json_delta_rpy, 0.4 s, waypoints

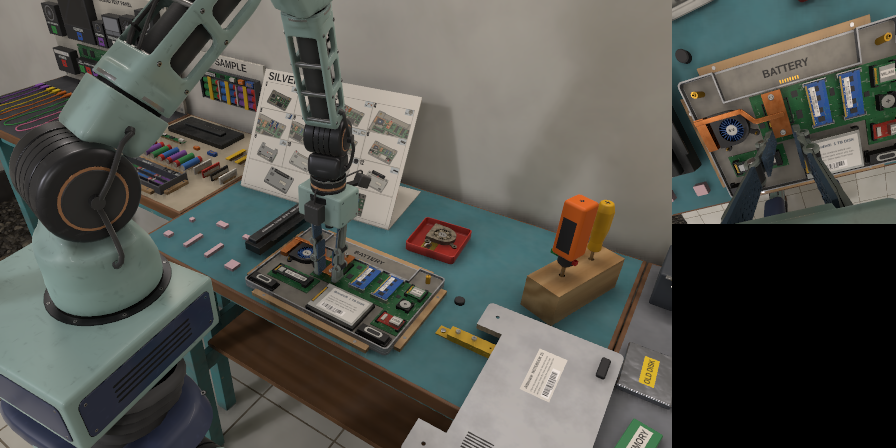R 435 -73 39, -2 1 -100, -12 -99 -1, 29. Base. Camera -277 -503 709, 72 41 -56, 49 -87 -2

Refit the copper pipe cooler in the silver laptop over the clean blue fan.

{"arm": {"position": {"x": 0.0, "y": 0.0, "z": 2.0}, "grip": 0.00}, "base": {"forward": 0.0, "left": -0.1, "turn_left": 0.0}}
